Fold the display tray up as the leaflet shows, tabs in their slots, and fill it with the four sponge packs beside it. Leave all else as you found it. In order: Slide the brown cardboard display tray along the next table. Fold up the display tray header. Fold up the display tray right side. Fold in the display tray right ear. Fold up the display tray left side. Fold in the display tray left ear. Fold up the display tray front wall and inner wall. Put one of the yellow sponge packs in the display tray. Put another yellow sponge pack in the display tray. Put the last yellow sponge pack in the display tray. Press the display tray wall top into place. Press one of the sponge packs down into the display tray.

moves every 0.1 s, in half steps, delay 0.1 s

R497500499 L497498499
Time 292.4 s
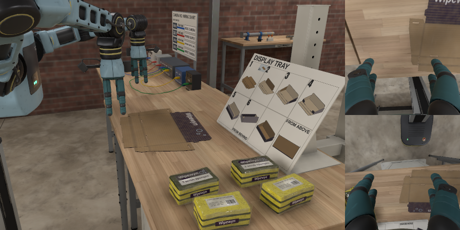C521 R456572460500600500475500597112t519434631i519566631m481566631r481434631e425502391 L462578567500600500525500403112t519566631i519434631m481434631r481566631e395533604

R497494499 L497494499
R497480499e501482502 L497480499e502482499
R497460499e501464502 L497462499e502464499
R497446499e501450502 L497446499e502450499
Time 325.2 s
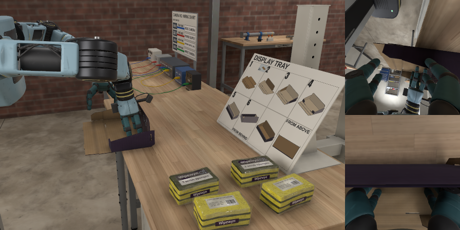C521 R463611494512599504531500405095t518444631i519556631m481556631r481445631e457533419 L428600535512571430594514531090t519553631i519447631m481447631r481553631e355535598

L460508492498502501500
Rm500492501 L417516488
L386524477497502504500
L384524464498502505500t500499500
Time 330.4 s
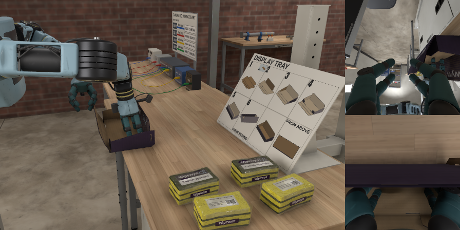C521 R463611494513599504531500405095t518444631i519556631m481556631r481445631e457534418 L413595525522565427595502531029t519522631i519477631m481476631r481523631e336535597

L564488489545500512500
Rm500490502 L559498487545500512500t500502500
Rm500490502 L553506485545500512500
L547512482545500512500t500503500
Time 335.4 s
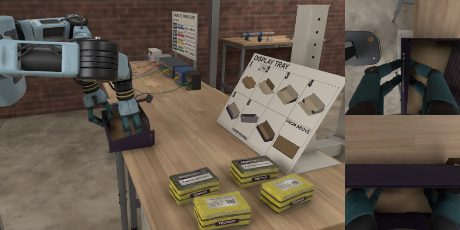C521 R463611494512599505531500405095t518444631i519556631m481556631r481444631e457533419 L431611519523597508592476530000t519511629i519495626m481495627r481511629e395528581

L501498502493500522500t500487493i500523484m500523484r500473482
L502498499494500519500t500486493i500524483m500524483r500471481
L500496500495502512500i500525482m500525482r500471480
hold
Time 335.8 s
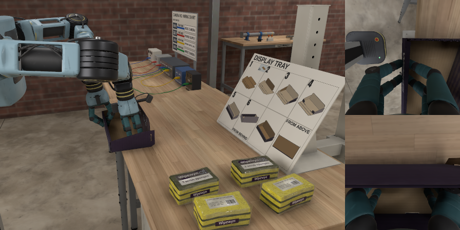C521 R463611494512599504531500405095t518444631i519556631m481556631r481444631e457533419 L431612520512599505594487531000t519511629i519495626m481495627r481511629e396528581

hold
L499496498
hold
R498508496t500505500i500495500m500491501r500508500
R492490493m500494500r500505500
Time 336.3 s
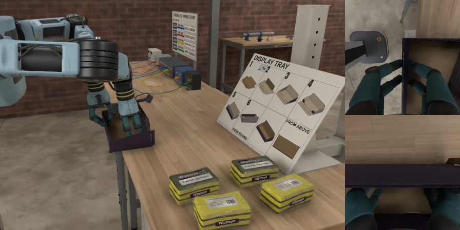C521 R463611494512599504531500405095t518444631i519555631m481556631r481444631e457533419 L431612520510599503595489530000t519511628i519495626m481495627r481511629e395528581

R484466491t500505500i500495500
R479440482t500502500i500496501m500497501
R477422474t500508500i500488501m500490501r500511501
R479410461t500501500i500499500m500499500r500501500 L496498500
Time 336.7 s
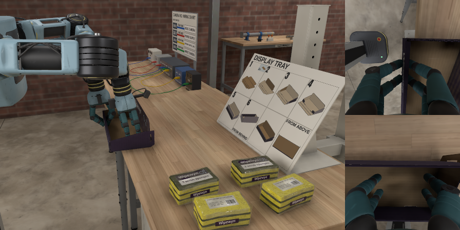C521 R461605492513599505531501405084t518450631i519550631m481550631r481449631e457531416 L432611520510599503595489530000t519511628i519495626m481495627r481511629e395527581

R484406448t500499500 L497496499
R496418432497500504500i500505499m500504499 L499492498
R513438418497500506500 L499490498
R531464404496500509500 L499488498
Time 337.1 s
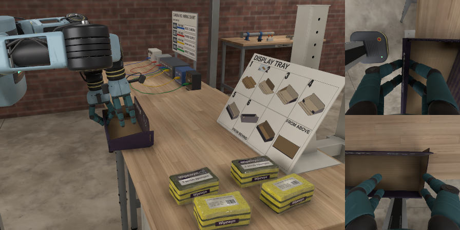C521 R459590483513599505531501405082t518451631i519549631m481549631r481450631e455524406 L431610520510599503595489530000t519511629i519495626m481495627r481511629e395527581

R543482393496502509500i500501500 L497490499
R549492388496502509500e463502409 L497492499
R551494387496502509500e460502415
R551494387496500509500 Lm500526481
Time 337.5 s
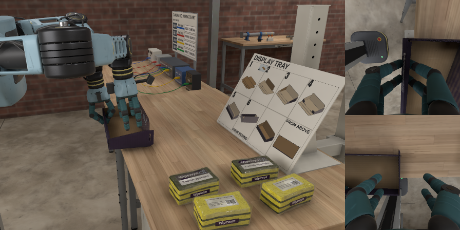C521 R467587465508600504530501405083t518450631i519550631m481550631r481450631e450523390 L431609519510599503595489530000t519512629i519495626m481495627r481511629e395526582

R551494387494500510500
R551496387494500510500
R546496399496500509500
R530496432
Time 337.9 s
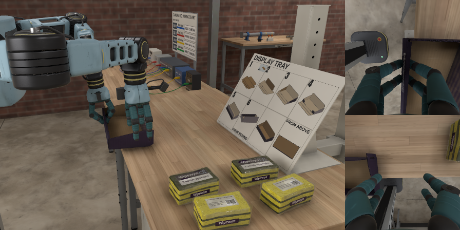C521 R476586445502600502531501405084t518450631i519550631m481550631r481450631e442525377 L431609519510599503595489530000t519512629i519495626m481495627r481511629e395526582

R514498466
hold
hold
R496498502
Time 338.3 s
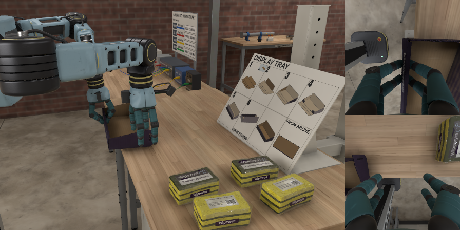C521 R479586439500600501531501405084t518450631i519550631m481550631r481450631e439526373 L431609519510599503595489530000t519512629i519495626m481495627r481511629e395526582

Lt500487494i500525481m500526480
hold
hold
R496498502
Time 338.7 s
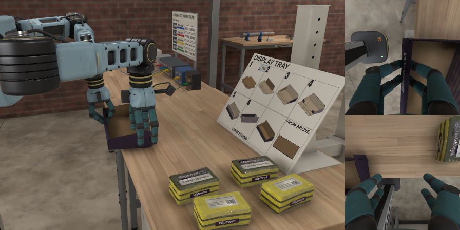C521 R479586439500600501531501405084t518450631i519550631m481550631r481450631e439526373 L431609519510599503595489530000t519512629i519496626m481495626r481511629e395526582

hold
hold
hold
hold
B503496500
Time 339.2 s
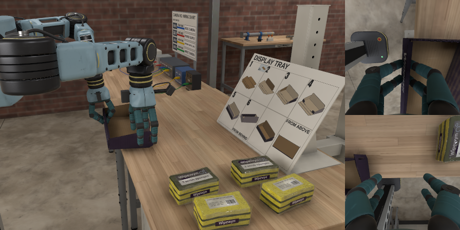C521 R479586439500600501531501405084t518450631i519550631m481550631r481450631e439526373 L431609519510599503595489530000t519512629i519496626m481495626r481511629e395526582

B508485500
R501500497 B515472500
B521461500
Lt500484493i500520486m500524483r500470479 B526453500
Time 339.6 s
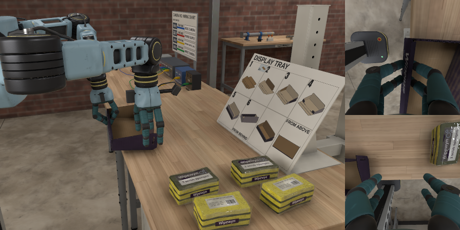C521 R485585434501600500531500405084t518450631i519550631m481550631r481450631e445526368 L437609514511599503595489530000t519514629i519499624m481496625r481512629e400526577

Lt500483492i500518488m500522484r500469479 B528449499
B528450499
B526454500
B522461500
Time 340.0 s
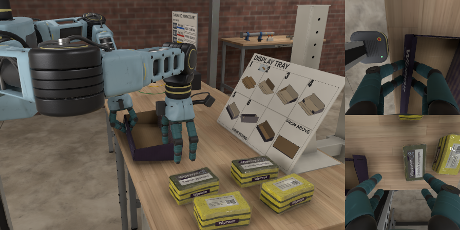C521 R504586416500600501530501405084t518450631i519550631m481550631r481450631e462526352 L457609496510599504595489530000t519514630i519499624m481497625r481512629e418526561

B516471500
B508484500
hold
hold
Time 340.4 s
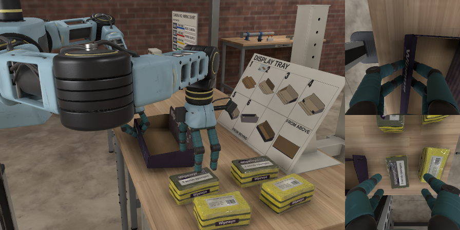C521 R514586407500600501530501405084t518450631i519550631m481550631r481450631e473525342 L466609488510599504595489530000t519514630i519499624m481497625r481512629e429526551

hold
Li500517489m500522485r500468478
hold
L503500496
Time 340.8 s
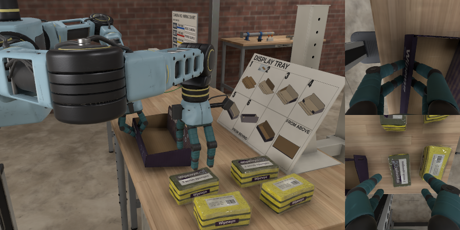C521 R512585409500600501530501405084t518450631i519550631m481550631r481450631e473525342 L465609489510599503595489530000t518514630i519499624m481497625r481512629e429526551

hold
hold
hold
hold
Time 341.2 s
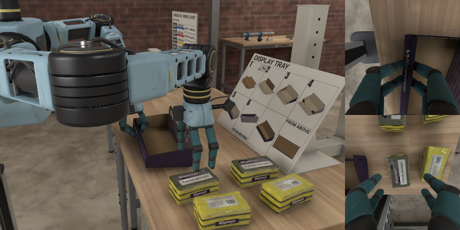C521 R513586408500600501530501405084t518450631i519550631m481550631r481450631e473526342 L465609488510599503595489530000t518514630i519499624m481497625r481512629e429526551

Lt500482491i500517490r500468477
hold
R496504502500498500500
R496532509500492500500 L498504501
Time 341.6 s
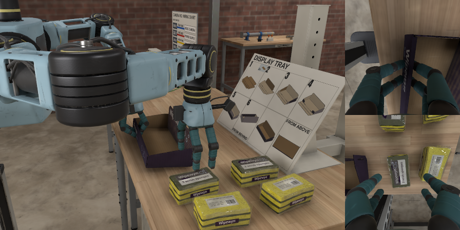C521 R513586408500600501530501405084t518450631i519550631m481550631r481450631e473526342 L465609488510599503595489530000t518514629i519498624m481497625r481512629e429526551

R496562514498486501500 L498510501
R496578514498484501500 L498514501m500521486
R494576510499488498500 L498516501
R494566506 L498514501
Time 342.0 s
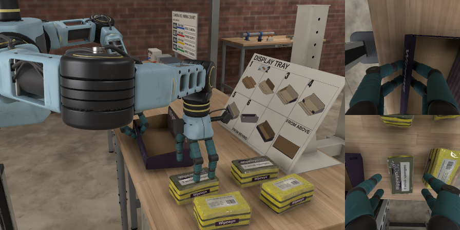C521 R512596410499600500538500407084t518450631i519550631m481550631r481450631e475528344 L465610488510599504595489530000t518514629i519498624m481496625r481512629e429527551

R494554501 L496510500
R496534500500498500500
R496516500
hold
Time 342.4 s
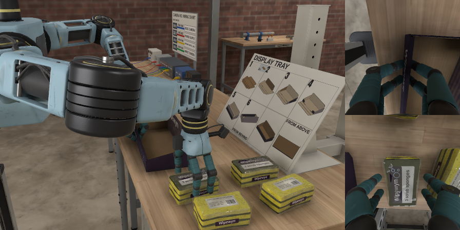C521 R512605410500600500539500408084t518450631i519550631m481550631r481450631e476531345 L465612488511599504595489530000t518514629i519498625m481496625r481512629e429528550

L498500501
hold
Rt500505500i500494500m500494500r500506500 Lt500487494i500513493m500518489r500474484
R501502502t500511500i500487500m500488500r500512500 L498498501t500495498i500505498m500506497r500491496
Rt500512500m500488500r500512500 L498494501t500501500i500499500m500499500r500501500
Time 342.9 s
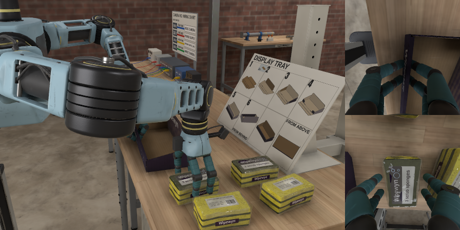C521 R512605410500600500540500408079t518453631i519548631m481548631r481452631e476531345 L465612488510599504595489530000t518514629i519497625m481496626r481512629e429528550

R501502502t500511500i500488500m500488500r500512500 L498484501t500503500i500497500m500497500r500503500
Rt500512500i500488500m500488500r500512500 L497470499499502503500t500504500i500495500m500495500r500504500
Rt500511500i500488500m500488500r500512500 L497450499497504506500t500518501i500474505m500476504r500518501
Rt500506499i500490499m500490499r500509499 L498434501497504511500t500531501i500459505m500462505r500532501
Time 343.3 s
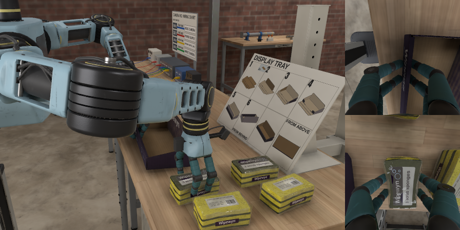C521 R512606411500600500540500408053t518466632i519536631m481535631r481464631e476531346 L465609488509600503595490529009t518518630i519493625m481491626r481516629e429527551

Rt500517495i500473493m500473493r500526493 L499420503495504512500i500463504m500465504r500529501
R498496501t500527491i500459484m500460484r500540484 L501416506493506513500i500476501m500477501
R498480501t500529489i500458481m500459481r500541481 L505430527486506507500t500505500m500489500
R496456502t500522492i500470486m500470486r500530486 L511450551479504502500
